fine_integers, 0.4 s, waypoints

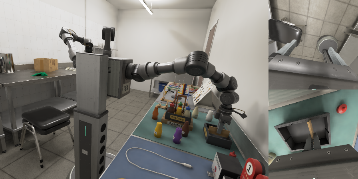R 37 -806 68, -1 1 -100, -100 -2 1, 4. L 415 478 236, 0 0 -100, 0 -100 0, 110. Base. Camera -811 -558 462, 90 33 -27, 37 -92 10
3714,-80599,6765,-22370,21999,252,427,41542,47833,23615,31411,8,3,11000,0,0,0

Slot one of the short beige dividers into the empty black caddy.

3789,-80667,5613,-22490,21939,46,0,41600,47775,23625,31417,8,-1,11000,-1,0,4
